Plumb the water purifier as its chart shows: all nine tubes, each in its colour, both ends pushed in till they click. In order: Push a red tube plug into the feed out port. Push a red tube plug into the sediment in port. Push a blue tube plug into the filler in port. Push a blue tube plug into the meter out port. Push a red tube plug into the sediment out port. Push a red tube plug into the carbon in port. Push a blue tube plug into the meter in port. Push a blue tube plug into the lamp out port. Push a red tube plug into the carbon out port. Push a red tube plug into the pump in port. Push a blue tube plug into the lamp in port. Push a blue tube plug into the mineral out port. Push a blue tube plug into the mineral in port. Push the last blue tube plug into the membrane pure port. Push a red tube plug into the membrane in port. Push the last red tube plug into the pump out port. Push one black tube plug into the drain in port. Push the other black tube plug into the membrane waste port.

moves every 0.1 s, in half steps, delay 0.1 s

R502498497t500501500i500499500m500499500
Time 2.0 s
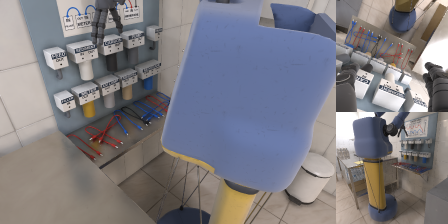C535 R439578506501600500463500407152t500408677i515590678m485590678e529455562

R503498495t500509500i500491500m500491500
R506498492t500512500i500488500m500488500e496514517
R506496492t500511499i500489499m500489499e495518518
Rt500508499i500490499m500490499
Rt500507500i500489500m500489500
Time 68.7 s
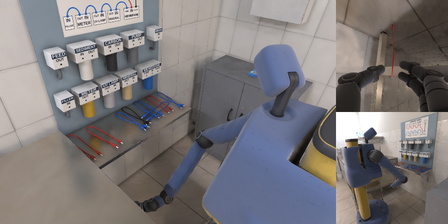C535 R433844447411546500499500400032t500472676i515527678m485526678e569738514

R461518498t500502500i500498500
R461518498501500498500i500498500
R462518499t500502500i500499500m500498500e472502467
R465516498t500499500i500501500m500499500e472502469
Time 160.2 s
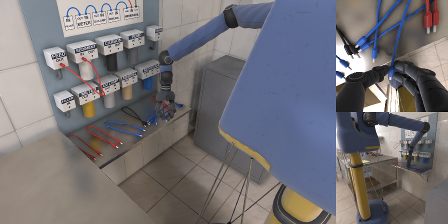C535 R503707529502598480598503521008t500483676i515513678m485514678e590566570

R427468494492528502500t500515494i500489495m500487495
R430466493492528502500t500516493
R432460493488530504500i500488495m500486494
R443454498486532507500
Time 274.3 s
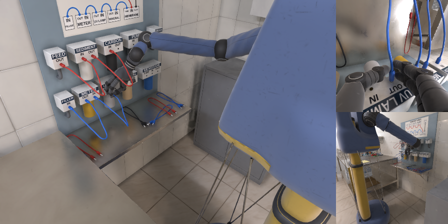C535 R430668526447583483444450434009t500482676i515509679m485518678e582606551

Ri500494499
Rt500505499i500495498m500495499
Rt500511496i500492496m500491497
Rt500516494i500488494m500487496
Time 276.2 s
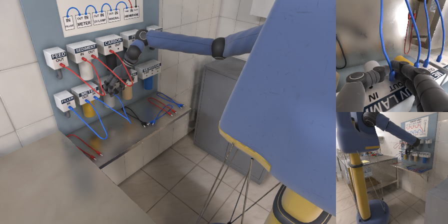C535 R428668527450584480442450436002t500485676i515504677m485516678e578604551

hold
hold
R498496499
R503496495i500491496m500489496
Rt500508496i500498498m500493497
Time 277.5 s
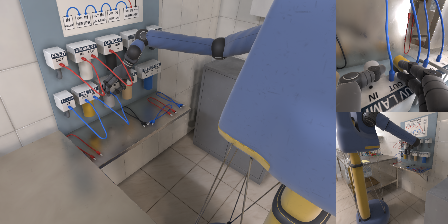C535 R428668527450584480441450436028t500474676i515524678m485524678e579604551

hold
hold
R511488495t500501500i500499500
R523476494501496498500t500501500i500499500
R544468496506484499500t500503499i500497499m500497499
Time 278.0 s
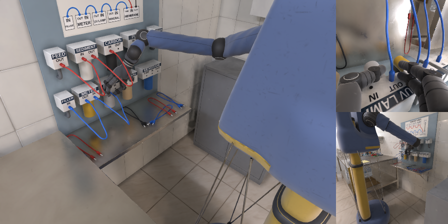C535 R429667527450584480441450436027t500474676i515524678m485524678e579604551

R562464498510472500500t500501500i500498500m500498500
R579470500514454497500t500503499m500498499e536456539
R587476500518438495500t500501501m500499501e533422551
R591486501522428496500t500502500i500498500m500498500e525416548
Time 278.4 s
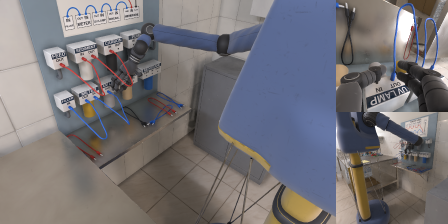C535 R441661527455586477455455423023t500476676i515522678m485522678e587599557

R591492501523422494500t500499500i500501500m500501500
R582506500523420494500t500499500i500500501m500501500
R567516497525420495500i500501500m500501500e490450515
R552532494524418497500e472422517
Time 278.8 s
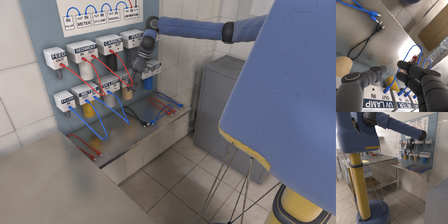C535 R462660528472592472508473404023t500477676i515522678m485522678e591582566

R539542492524418497500e460400516
R532548492523420498500e447390510
R532552492523420498500e440400500
R529552496523420498500e448434491
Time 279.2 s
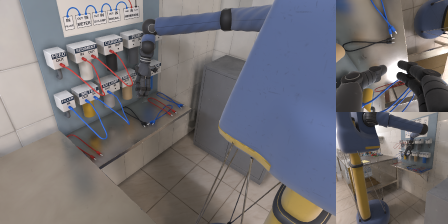C535 R470670527488596476561488422023t500477676i515522678m485522678e582561568

R528554495523420501500e454472486
R521558497521420502500e456488483
R509560501521420502500e452504478
R493564510518420502500e450518474
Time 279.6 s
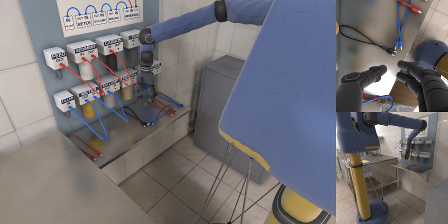C535 R476681527497599486592497460023t500477676i515522678m485522678e575557566

R481570514513420502500
R471572521511418502500
R467574524509418504500
R468568522509426504500
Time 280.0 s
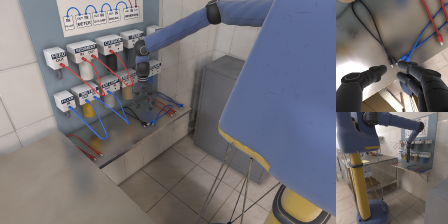C535 R472696531501600495598500518023t500477676i515522678m485522678e564560560

R470560519507438504500
R477542513505456503500
R486528510503472502500
R492512502502486501500
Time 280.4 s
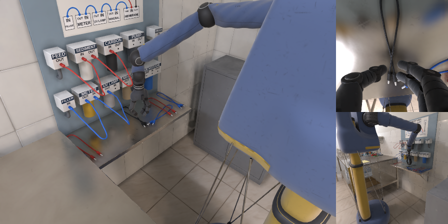C535 R466709536501600500579500562023t500477676i515522678m485522678e554563553

hold
hold
hold
R501504498
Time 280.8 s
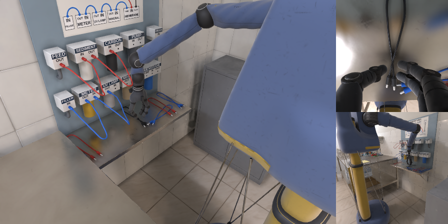C535 R465711536501600500576500565023t500477676i515522678m485522678e554563553

R500514500
R499526502501500503500
R499530502
R500524500
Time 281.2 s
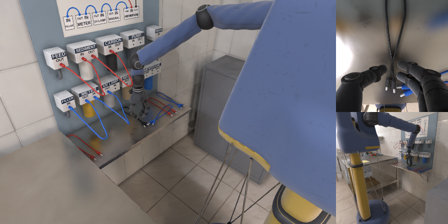C535 R465714537500600500576500565023t500477676i515522678m485522678e554565552

R500514500
hold
hold
Rt500503500i500496500m500497500
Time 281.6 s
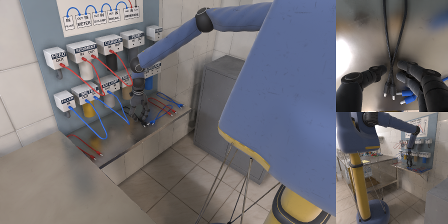C535 R465718537499600500576500565023t500477676i515522678m485522678e554568552

Rt500504500m500496500
Rt500504500i500496500
Rt500504500i500496500m500496500
Rt500504500i500496500m500496500
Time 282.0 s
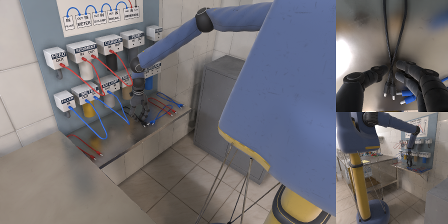C535 R465718537499600500576500565014t500481676i515518678m485518678e554568552

Rt500504500i500496500m500496500
Rt500504500i500496500m500496500
Rt500504500i500496500m500496500
Rt500504500i500495500m500496500
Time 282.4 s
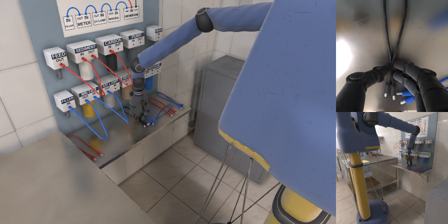C535 R465718537499600500576501565007t500485676i515514678m485514678e554568552

Rt500505500i500495500m500496500
Rt500505500i500494500m500495500
Rt500506499i500494499m500495500
Rt500502499i500493499m500494500
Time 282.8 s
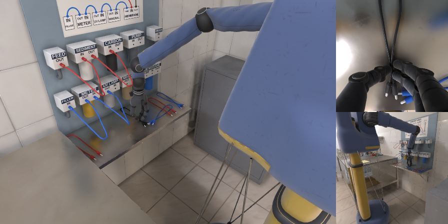C535 R465717537499600500576501565002t500487678i515511679m485511679e554568552

Ri500492499m500493499
Ri500492499m500492499
Rt500507498i500496498m500496498
Rt500511496i500494496m500494497
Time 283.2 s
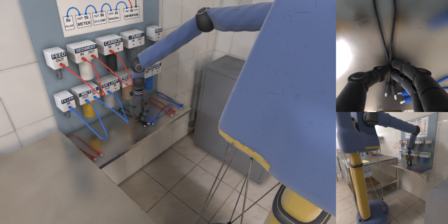C535 R465717537499600500576500565001t500484678i515508680m485508680e554568552

Rt500513495i500493496m500493496
hold
hold
R501500496
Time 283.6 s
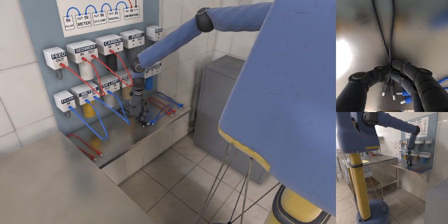C535 R465717537499600500576501565000t500486678i515509679m485508679e554568552

R498500489
R496500478
R490500462
R486500449
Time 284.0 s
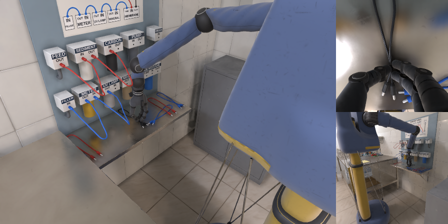C535 R465717535499600500576501565000t500487677i515509679m485509679e553568551

R483500443
R485498444
R489498456
R493498471
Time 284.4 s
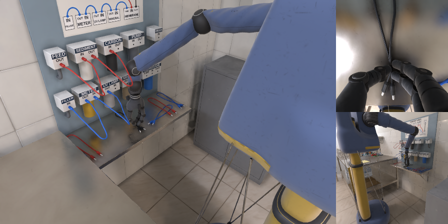C535 R461717523499600500576500565000t500487677i515509679m485509679e548569547

R496492485
R498482492
R499468497
R501458498
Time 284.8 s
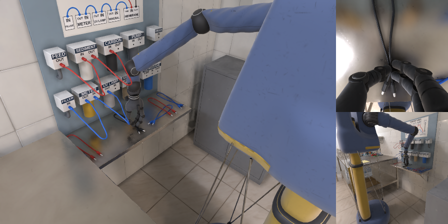C535 R460714522499600500576501565000t500487677i515509679m485509679e548567548

R506458502
R512464511501498498500
R522476522501494498500e514478515
R529488529498490499500e519482518
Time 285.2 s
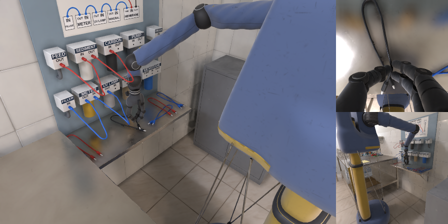C535 R462708523499600501576500566000t500487677i515509679m485509679e550563550

R535496533498488499500
R535498533500488500500
R530508530500490500500
R523520523500494500500
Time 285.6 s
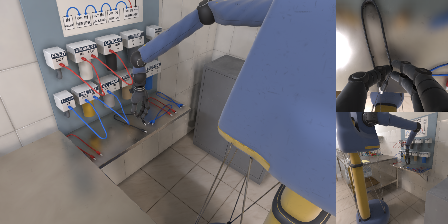C535 R469707531499600500570500572000t500487677i515509679m485509679e555559555

R512532511500496500500
R505538503
R501532498
R501522496
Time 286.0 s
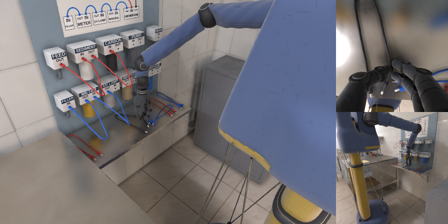C535 R471716533500600500568500573000t500487677i515509679m485509679e557564555

R499508497
hold
hold
hold
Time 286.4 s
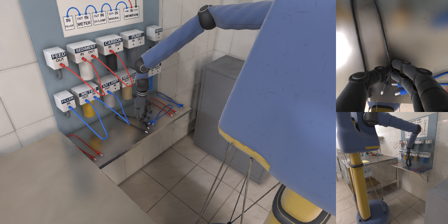C535 R471717533499600500568500573000t500487677i515509679m485509679e557565554

hold
hold
Rt500510496m500493497
Rt500505497i500497498m500498498
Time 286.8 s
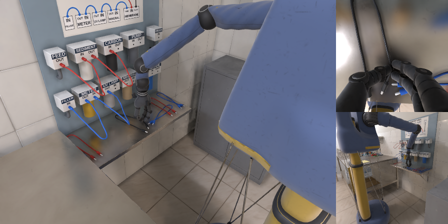C535 R471717533499600500568500573000t500487677i515509679m485509679e557565554

Rt500496499i500507499m500507499
Rt500489499i500513499m500513499
Rt500488500i500514500m500514500
Rt500492500m500509500
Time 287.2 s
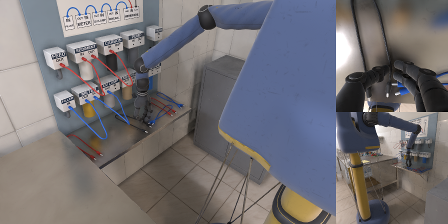C535 R471717533499600500568500573013t500481676i515517678m485517678e557565554

Ri500504500
Rm500501500
hold
R501490498
R501480496
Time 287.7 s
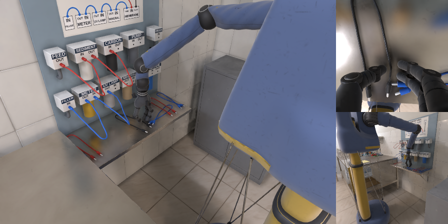C535 R471717533499600500568500573025t500476676i515523678m485523678e557565554

R506468487
R512460475
R524460451
R536464425501498498500
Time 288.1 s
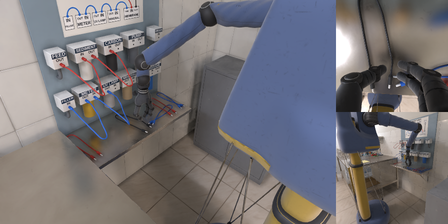C535 R474709528499600500568501573025t500476676i515523678m485523678e559560557

R549474403503498499500
R554482387502498501500
R553488379502498501500
R546490379502498501500e478506485
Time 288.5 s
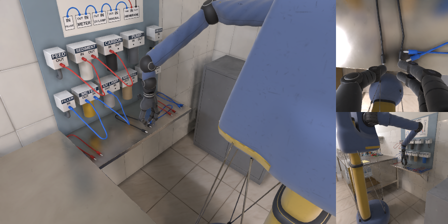C535 R485705506498600502567500574025t500476676i515523678m485523678e560560558

R521492379503498502500e459510472
R497494380505498503500
R468498379508498506500
R446500384510500509500
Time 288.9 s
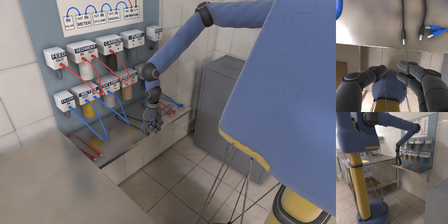C535 R486704485495600505566499575025t500476676i515523678m485523678e552561552

R430502385512500511500
R425502396514500512500
R411502411516500516500
R400502430518502517500
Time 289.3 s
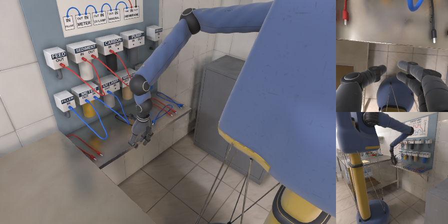C535 R471705463487598514566498575025t500476676i515523678m485523678e533566534

R390504452517502514500
R385504471514500512500
R386504490504498505500
R393506508495496497500
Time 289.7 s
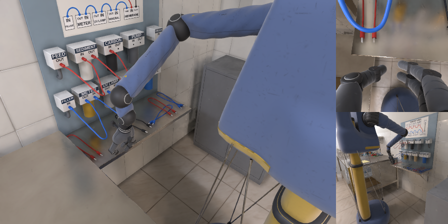C535 R448706454479595523567496574025t500476676i515523678m485523678e518569514

R401508525485494487500
R407510531476494479500
R418510536474494478500
R431510531478494483500
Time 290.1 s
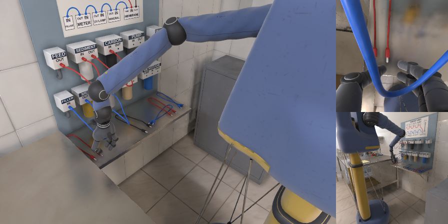C535 R426709459493599509563497577025t500476676i515523678m485523678e512572502

R449504521483496489500
R469500510490498493500
R489498505495498497500
R499498502
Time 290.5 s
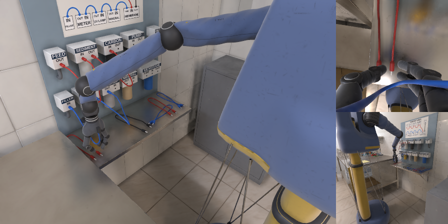C535 R418710462500600500562500579025t500476676i515523678m485523678e509574496

hold
hold
hold
hold
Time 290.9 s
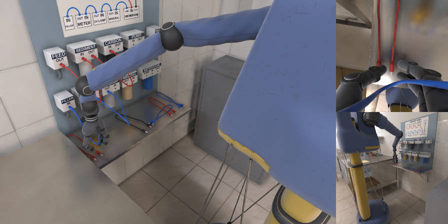C535 R418711462500600500562500579025t500476676i515523678m485523678e509574495

hold
R503496499
hold
R503496499
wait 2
R501506498t500502500i500499500m500499500
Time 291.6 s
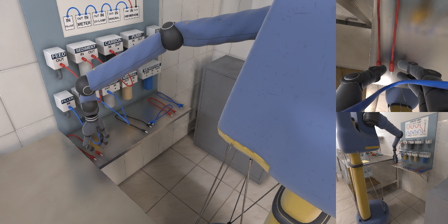C535 R418710462500600500562500579025t500476676i515523678m485523678e509574496

R501516498t500505499i500496499m500497499
R502526497t500501500i500499500m500499500
R501530498t500503499i500497499m500497499
R503526499t500503501i500496501m500497501
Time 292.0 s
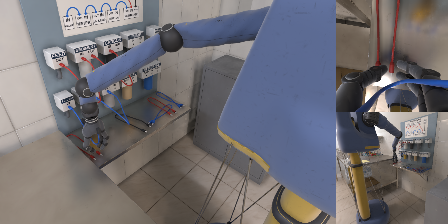C535 R418715462500600500561500579020t500478676i515521678m485521677e509577493

R503516499
Rt500503501i500496501m500497501
R501500498t500505500i500495500m500495500
Rt500505500i500494500m500495500
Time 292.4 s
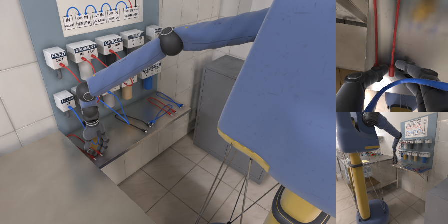C535 R418718462500600500562500579014t500481677i515518678m485519678e509579492

Rt500505500i500494500m500495500
Rt500500499i500494500m500500499
Rt500502499i500498499m500498499
R507500493t500506498i500496498m500495498
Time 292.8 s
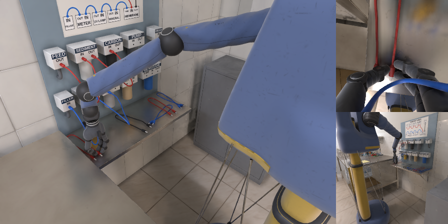C535 R418717462500600500562500579008t500484677i515513679m485516679e509579492

R515498486t500510497i500494497m500493498
R528498473t500510496i500493497m500492497
R541496465t500509497m500493498e513512521
R549496456t500506498i500495498m500495499e519522525
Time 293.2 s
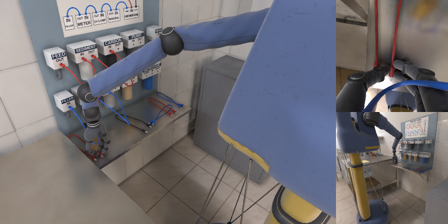C535 R422718459500600500561500579006t500485677i515513678m485515678e511579496

R552498455e519526522
R557500461e518514527
R558498467e517510528
R560500475
